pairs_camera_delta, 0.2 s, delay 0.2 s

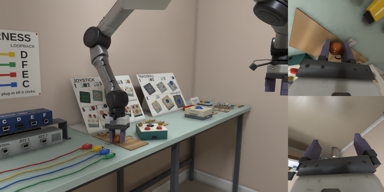R 536 -22 946, -1 99 15, -5 -15 99, 94. L -115 187 1025, -1 99 15, -97 -4 22, 33. Base. Camera 362, 1 -99 -15

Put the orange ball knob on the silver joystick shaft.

L: position x=+3 y=-9 z=+1 rotation rx=+0.0 ry=-1.2 rz=-0.2 grip=-6 | base forward=+0 left=+0 turn_left=+0.0
